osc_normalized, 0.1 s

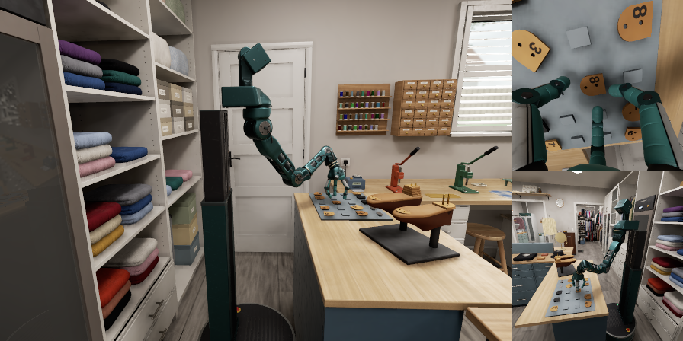R 495 231 982, 0 0 -100, -75 66 0, 56, tips 0 -56 153, 25 14 153, -22 12 153. Base. Camera 141 -1209 1433, -6 98 -21, 100 6 -2

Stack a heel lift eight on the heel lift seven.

[0.000, 0.000, 0.000, 0.000, 0.000, 0.000, 0.24, 0.000, 0.000, 0.000, 0.000, 0.000, 0.000, 0.000, 0.000, 0.000, 0.000, 0.000, 0.000]
